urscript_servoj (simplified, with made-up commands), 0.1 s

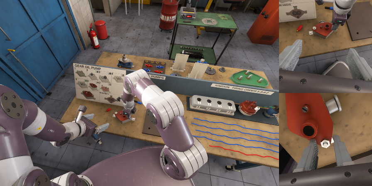R joints -14 53 34 73 0 19 148, 458 -90 64, 0 0 -100, 72 -69 0, 35. L joints 6 -1 45 130 121 40 6, 358 95 283, 45 -51 -73, -75 -66 -1, 94. Torso joints 862. Base. Camera 14 -22 910, 58 -18 -79, -30 -95 0
right: servoj([-0.2445, 0.9327, 0.5947, 1.2811, -0.0055, 0.3318, 2.5863])
right: rq_move(161)
left: servoj([0.0979, -0.0118, 0.7871, 2.2651, 2.1062, 0.6947, 0.1130])
left: rq_move(0)
set_torso([0.862])
set_base([0.000, 0.000, 0.0000])

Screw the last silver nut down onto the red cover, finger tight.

right: servoj([-0.2438, 0.8651, 0.5968, 1.3285, -0.0052, 0.3497, 2.5853])
left: servoj([0.0979, -0.0127, 0.7876, 2.2657, 2.1069, 0.6951, 0.1121])
set_base([0.000, 0.000, 0.0002])
